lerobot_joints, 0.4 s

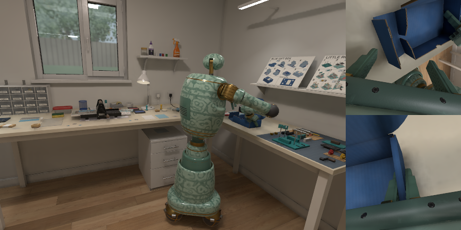R joints 75 33 -94 114 53 -98 120, 526 -112 26, 66 -2 -75, -2 -100 1, 9. L joints 84 48 -75 94 132 -91 41, 511 167 129, -7 -51 -86, -46 -75 48, 95. Torso joints 302. Base. Camera -795 -1231 501, 40 88 -26, 91 -40 4
{"right_j1.pos": 75.4, "right_j2.pos": 32.8, "right_j3.pos": -94.3, "right_j4.pos": 113.7, "right_j5.pos": 53.2, "right_j6.pos": -97.9, "right_j7.pos": 120.2, "right_grip.pos": 8, "left_j1.pos": 83.9, "left_j2.pos": 47.5, "left_j3.pos": -75.0, "left_j4.pos": 93.7, "left_j5.pos": 132.2, "left_j6.pos": -91.0, "left_j7.pos": 41.1, "left_grip.pos": 87, "t1.pos": 302.5, "forward.pos": 0.0, "left.pos": 0.0, "turn_left.pos": 0.0}

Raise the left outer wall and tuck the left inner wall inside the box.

{"right_j1.pos": 74.9, "right_j2.pos": 32.4, "right_j3.pos": -94.7, "right_j4.pos": 113.2, "right_j5.pos": 51.9, "right_j6.pos": -98.2, "right_j7.pos": 120.8, "right_grip.pos": 7, "left_j1.pos": 74.5, "left_j2.pos": 49.6, "left_j3.pos": -73.7, "left_j4.pos": 93.1, "left_j5.pos": 122.2, "left_j6.pos": -72.1, "left_j7.pos": 47.7, "left_grip.pos": 94, "t1.pos": 302.3, "forward.pos": 0.0, "left.pos": 0.0, "turn_left.pos": 0.0}
